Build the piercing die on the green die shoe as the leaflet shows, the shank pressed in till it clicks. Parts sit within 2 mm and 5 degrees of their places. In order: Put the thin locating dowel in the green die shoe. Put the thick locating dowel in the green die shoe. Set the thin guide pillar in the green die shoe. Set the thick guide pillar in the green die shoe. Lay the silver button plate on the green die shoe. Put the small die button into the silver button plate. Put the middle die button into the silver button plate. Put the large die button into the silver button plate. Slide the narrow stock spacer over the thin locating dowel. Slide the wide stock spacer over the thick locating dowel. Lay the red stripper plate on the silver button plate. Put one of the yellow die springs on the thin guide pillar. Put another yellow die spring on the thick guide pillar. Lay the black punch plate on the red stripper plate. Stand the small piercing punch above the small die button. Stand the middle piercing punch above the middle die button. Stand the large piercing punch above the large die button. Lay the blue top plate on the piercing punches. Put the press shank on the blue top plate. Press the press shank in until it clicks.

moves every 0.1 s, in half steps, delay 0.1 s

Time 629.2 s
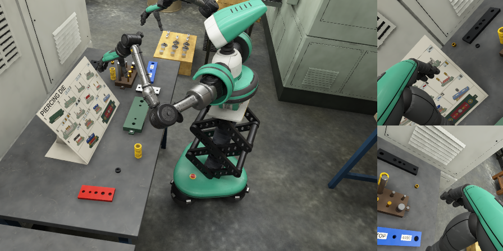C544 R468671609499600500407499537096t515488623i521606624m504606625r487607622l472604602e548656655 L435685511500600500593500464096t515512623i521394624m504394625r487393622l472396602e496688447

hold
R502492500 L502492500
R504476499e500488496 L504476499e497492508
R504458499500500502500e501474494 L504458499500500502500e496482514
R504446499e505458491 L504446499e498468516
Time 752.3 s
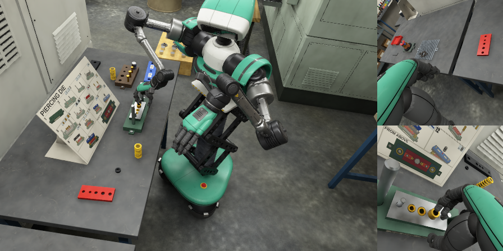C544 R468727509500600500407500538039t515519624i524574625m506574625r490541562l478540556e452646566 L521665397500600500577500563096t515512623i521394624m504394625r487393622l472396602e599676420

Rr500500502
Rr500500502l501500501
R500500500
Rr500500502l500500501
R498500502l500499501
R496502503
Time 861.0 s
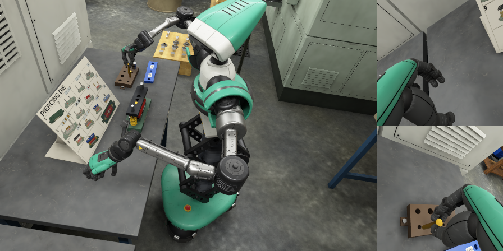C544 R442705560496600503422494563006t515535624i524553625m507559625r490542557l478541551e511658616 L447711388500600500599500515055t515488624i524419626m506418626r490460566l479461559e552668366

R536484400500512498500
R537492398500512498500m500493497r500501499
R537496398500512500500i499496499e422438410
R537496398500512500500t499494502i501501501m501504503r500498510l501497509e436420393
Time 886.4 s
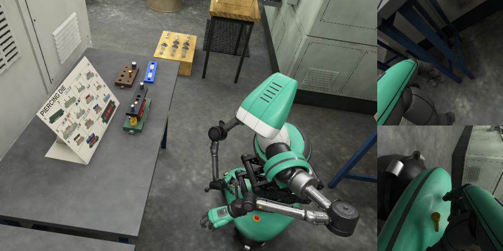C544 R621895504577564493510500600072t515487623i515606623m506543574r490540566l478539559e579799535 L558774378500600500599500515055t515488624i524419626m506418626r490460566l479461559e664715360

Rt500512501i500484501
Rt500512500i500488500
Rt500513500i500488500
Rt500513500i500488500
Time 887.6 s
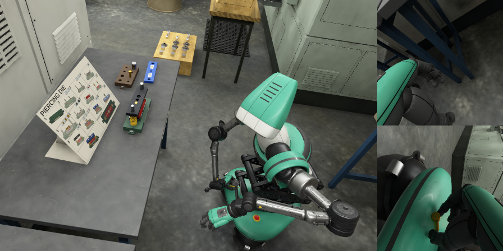C544 R621895503577564493510500600012t515527624i515565625m506543574r490540566l478539559e579799535 L558774378500600500599500515055t515488624i524419626m506418626r490460566l479461559e664715360

Rt501517495i502486495m500500499r500500499l501500499
Rt500499500i499501500l501500500
Rt500502500i500499500m500500501r500500501
Rt499493503i498510503m500500501l500500501
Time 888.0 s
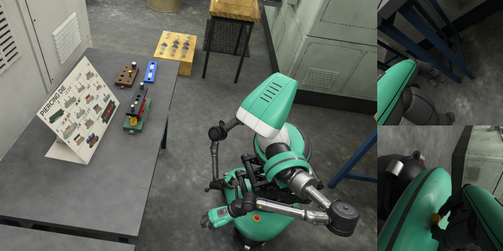C544 R621895504577564493510500600000t516535622i516557623m506543573r490540565l479539559e579799535 L558774378500600500599500515055t515488624i524419626m506418626r490460566l479461559e664715360

Ri499505501
Rt500498501
Ri500501500
hold
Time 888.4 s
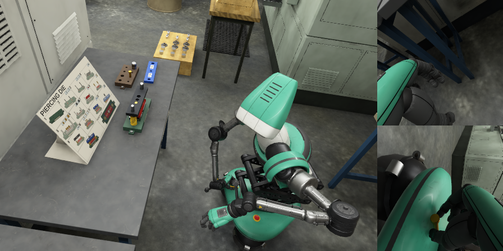C544 R621895504577564493510500600011t515528625i515565625m506543574r490540566l479539560e579799535 L558774378500600500599500515055t515488624i524419626m506418626r490460566l479461559e664715360

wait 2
Rt500505500i500497500
Rt500506500i500496500
Rt500506500i500495500
Rt500506500i500495500
Rt500506500i500495500
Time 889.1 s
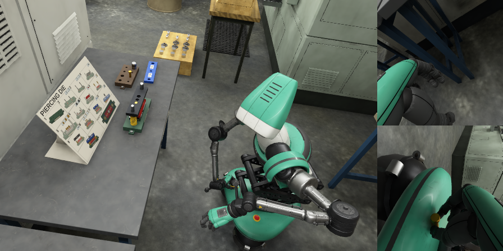C544 R621895503577564493510500600003t515534625i515561625m506543574r490540566l479539560e579799535 L558774378500600500599500515055t515488624i524419626m506418626r490460566l479461559e664715360

Rt500506500i500495500
Rt500501499i500498500
Rt501505498i501495498m500500499r500500499l500500499
Rt501509496i501491496m500500497r500500497l500500497
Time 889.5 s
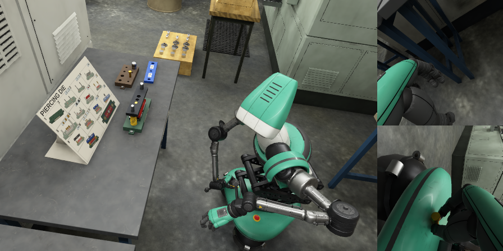C544 R621895503577564493510500600000t515536625i516559626m506543574r490540566l479539560e579799535 L558774378500600500599500515055t515488624i524419626m506418626r490460566l479461559e664715360

Rt502511496i502490496l501500497
Rt501511497m500500497r500500497
Rt501510497m500500497r500500497l501501498
Rm500500497l500500498
Rm500500497r500500497l500500498
Rm500500497r500500497l500500498
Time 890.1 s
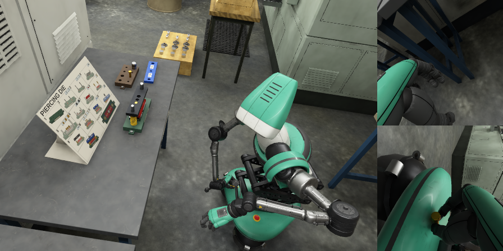C544 R621895504577564493510500600000t515538624i516558625m506544569r490540561l479540555e579799535 L558774378500600500599500515055t515488624i524419626m506418626r490460566l479461559e664715360

hold
Rm500500497r500501497l500501498
hold
Rm500500497l500501498
Rm500501498r499501498
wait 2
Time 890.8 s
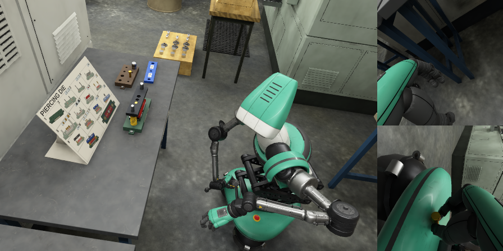C544 R621895504577564493510500600000t515538624i516558625m507545563r490542556l478541551e579799535 L558774378500600500599500515055t515488624i524419626m506418626r490460566l479461559e664715360

R498496500
R496490501
R496488501
R496488501
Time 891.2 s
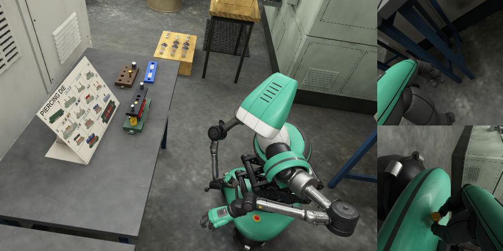C544 R620893504577564493510500600000t515538624i516558625m507545563r490542556l478541551e579799535 L558774378500600500599500515055t515488624i524419626m506418626r490460566l479461559e664715360

R496488501
R494492501
R496496500
R498498500
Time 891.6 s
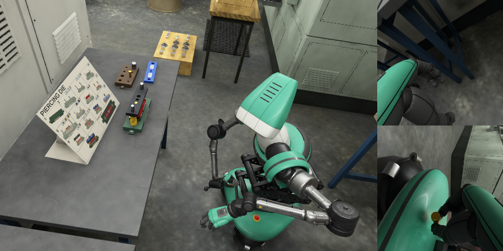C544 R619892504577564493510500600000t515538624i516558625m507545563r490542556l478541551e577797537 L558774378500600500599500515055t515488624i524419626m506418626r490460566l479461559e664715360

hold
hold
R490490501
R475478503
R457464505
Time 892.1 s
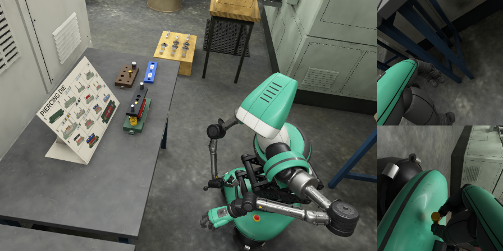C544 R617890504577564493510500600000t515538624i516558625m507545563r490542556l478541551e577797537 L558774378500600500599500515055t515488624i524419626m506418626r490460566l479461559e664715360

R447454506500500502500
R443448505501502508500
R443444505502506516500
R443442503503508523500
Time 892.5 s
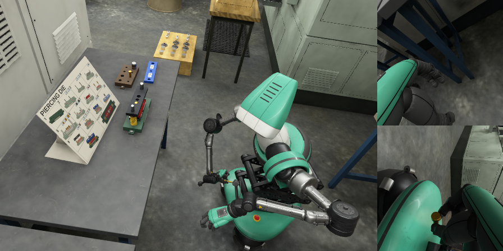C544 R606880505573567492511500599000t515538624i516558625m507545563r490542556l478541551e571790542 L558774378500600500599500515055t515488624i524419626m506418626r490460566l479461559e664715360

R445440501503508527500
R445440501503508529500
R446440499505508529500
R448440500507508527500
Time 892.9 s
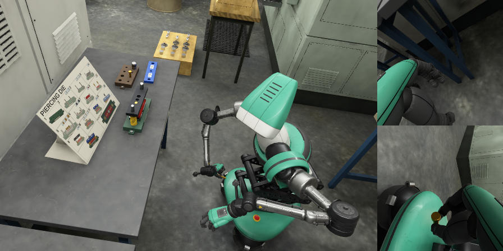C544 R593868505557581489517501598000t515538624i516558625m507545563r490542556l478541551e564780551 L558774378500600500599500515055t515488624i524419626m506418626r490460566l479461559e664715360

R448440500507508527500
R448440500507510529500
R448440500507510529500
R448440500507508529500
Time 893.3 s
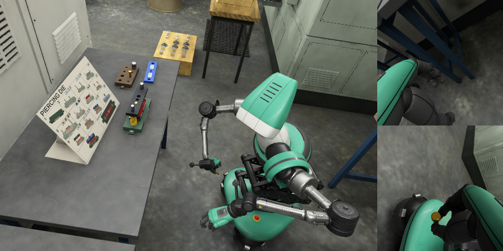C544 R581855505538592490524500597000t515538624i516558625m507545563r490542556l478541551e560770555 L558774378500600500599500515055t515488624i524419626m506418626r490460566l479461559e664715360

R448440498507508527500
R454436496509508527500
R460432497509508527500e486452498
R466428498509508529500e483436492
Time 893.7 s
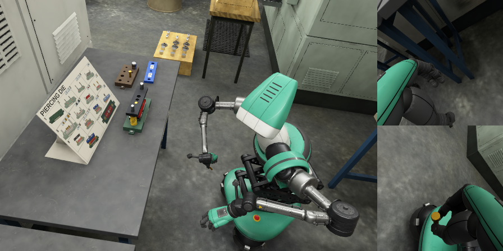C544 R569842505518598494530500595000t515538624i516558625m507545563r490542556l478541551e558762557 L558775378500600500599500515055t515488624i524419626m506418626r490460566l479461559e664715360

R470426498511510528500t502510497m500500499r500502499l500501499e483432488
R476426499511510528500e484428482
R482424498511508528500e488428482
R488420499511508528500e493424477
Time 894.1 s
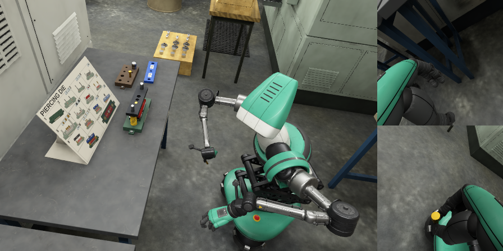C544 R562826505496600501537501593000t515538624i516558625m507545563r490543555l478542551e554747555 L558775378500600500599500515055t515488624i524419626m506418626r490460566l479461559e664715360

R492418497511510528500e495414471
R496420498513510526500e501406462
R498420498513508526500e509408461
R498418498513508526500e517412462
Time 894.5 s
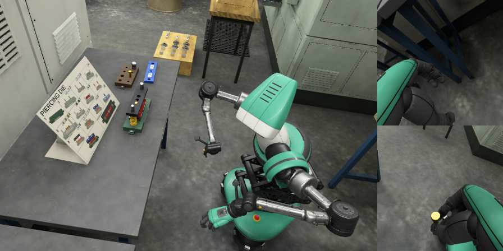C544 R560809505477597510543501590000t515538624i516558625m507545563r490543555l478542550e553729549 L558775378500600500599500515055t515488624i524419626m506418626r490460566l479461559e664715360

R500420498513510526500e521418462
R498422498515510526500e522432466
R498422498515510526500e521446474
R498424498513508524500e520458482
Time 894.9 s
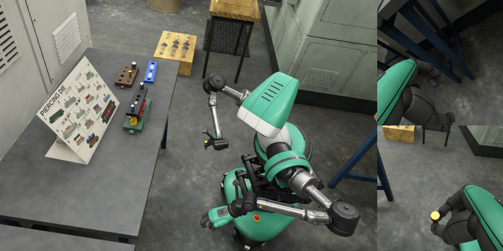C544 R559791505459589522549501587000t516538624i516558625m507545562r490543555l478542550e557711541 L558775378500600500599500515055t515488624i524419626m506418626r490460566l479461559e664714360

R497422496511506522500e522456489
R498430498506504513500e520464498
R498440498
R498458500
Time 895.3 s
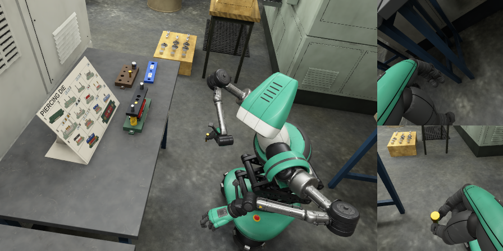C544 R558775504450582529552501585000t516538624i516558625m507545562r490543555l478542550e562702539 L558774378500600500599500515055t515488624i524419626m506418626r490460566l479461559e664715360

R498472502
R498486500
R500494500
hold
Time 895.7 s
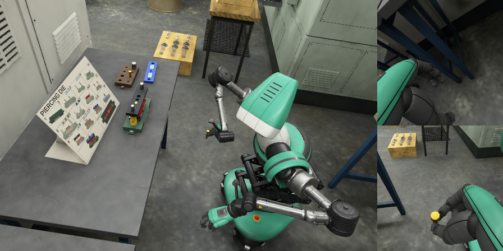C544 R558770504450582529552501585000t516538624i516558625m507545562r490543555l478542550e564700541 L558774378500600500599500515055t515488624i524419626m506418626r490460566l479461559e664715360

hold
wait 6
R502494500 L500494500
R502486500e500496502 L502484500e502488498
R502474500500500502500e500488502 L502472500500500502500e502478496
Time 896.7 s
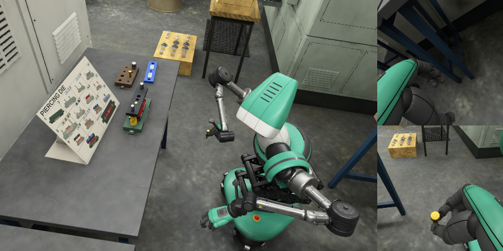C544 R558769504450582529552501585000t516538624i516558625m507545562r490543555l478542550e564700542 L558774378500600500599500515055t515488624i524419626m506418626r490460566l479461559e664715360

R502466500e506474501 L502464500e503472492
R502462500e510464499 L502462500e499470490
R502456500e514456500 L500456500e499466490
R502448500e516454502 L502448500e501466490
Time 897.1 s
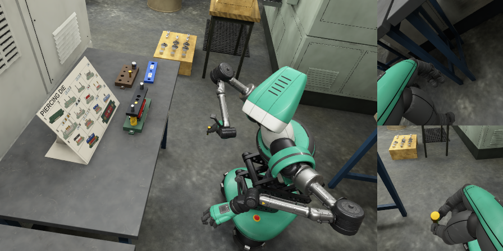C544 R558761504449581529552501585000t516538624i516558625m507545562r490543555l478542550e565694542 L558765378499600500599501515055t515488624i524419626m506418626r490460566l479461559e664709359

R502448500e516454502 L502446500e503468490
R500452500500500502500e516454502 L502452500500500502500e501470492
R500458500e514456500 L500458500e501472492
R502458500e514458500 L500458500e499474492
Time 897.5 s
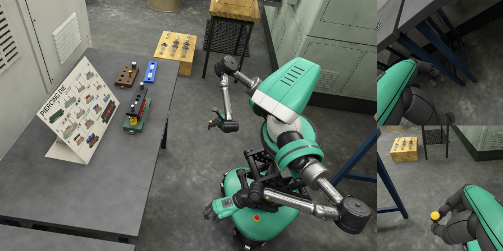C544 R558750504449581530552502585000t516538624i516558625m507545562r490543555l478542550e569684543 L558754378498600500599502515055t515488624i524419626m506418626r490460566l479461559e665702357

R500460500e512460499 L500460500e497476492
R500456500e514456500 L500458500e497476494
R500458500e514456500 L500458500e499478494
R502458500e514456500 L502458500e499478496
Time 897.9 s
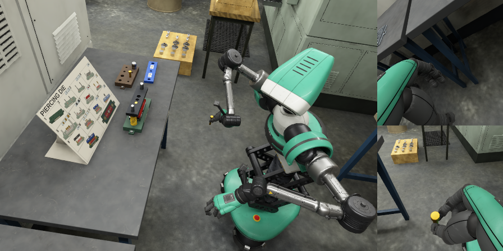C544 R558740504449581530552502585000t516538624i516558625m507545562r490543555l478542550e573673543 L558744378498600500599502515055t515488624i524419626m506418626r490460566l479461559e664696355

R500456500e514456500 L500456500e499478496
R500456500e516454500 L500456502e496478498
R500462500e514460500 L500462500e498482498
R500468500e510466499 L502470500e498484500
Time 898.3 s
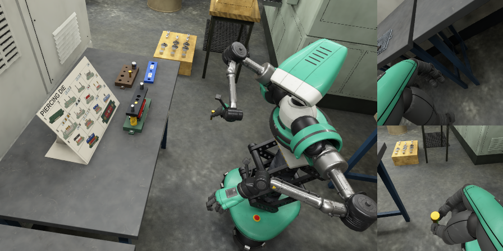C544 R558732504449581530552502585000t516538624i516558625m507545562r490543555l478542550e575665542 L558736378498600500599502515055t515488624i524419626m506418626r490460566l479461559e664692355

R500462500e512462499 L498460500e498480500
R502456500e514456500 L500454500e496478501
R502462500e512462499 L502462500e498480502
R500470500e508470499 L502472500e498484502
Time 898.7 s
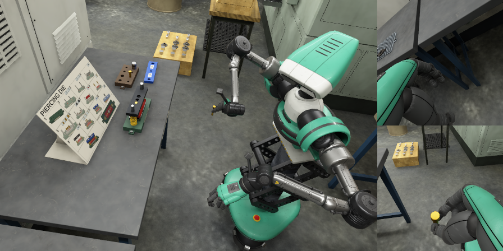C544 R558723504449581530552502585000t516538624i516558625m507545562r490543555l478542550e578655542 L558727378498600500599502515055t515488624i524419626m506418626r490460566l479461559e664687355

R498468500500500498500e510468499 L498470500e498482504
R500462500e510462499 L498462500e496480503
R502458500e512460499 L500456500500500500500e496474503
R502462500e510464499 L502462500e498476504
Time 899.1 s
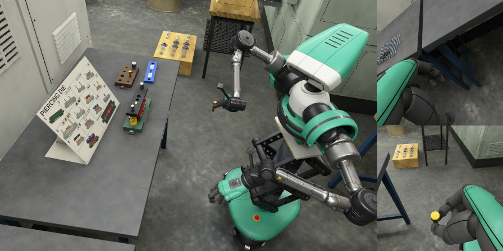C544 R558716504450581530552501585000t516538624i516558625m507545562r490543555l478542550e580650542 L558720377498600500599502515055t515488624i524419626m506418626r490460566l479461559e663684355

R500462500e510466501 L500462502e498478504
R498464500e510466499 L500466500e497478506
R500464500e508466499 L500464500e498476504
R500464500e508466499 L500466500e498474504
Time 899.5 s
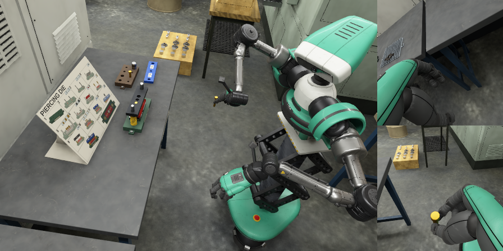C544 R558708504450581530552501585000t516538624i516558625m507545562r490543555l478542550e582642542 L558713378499600500599501515055t515488624i524419626m506418626r490460566l479461559e663679356

R502466500e506470499 L500466500e498476504
R500464500e506468501 L500466500500500498500e495476505
R500464500e508464499 L500464500e497472506
R500468500500500498500e506464497 L500466500e499470506
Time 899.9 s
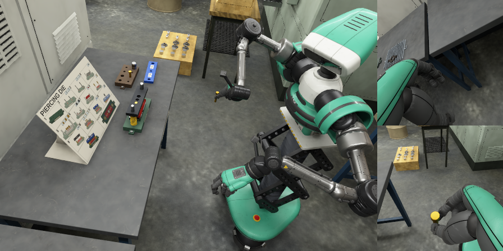C544 R558701504449581530552501585000t516538624i516558625m507545562r490543555l478542550e584635542 L558705377500600500599500515055t515488624i524419626m506418626r490460566l479461559e663674357

R500476500e504470497 L502476500e500476504
R500482500e504480499 L500484502e500486504
hold
R498496500
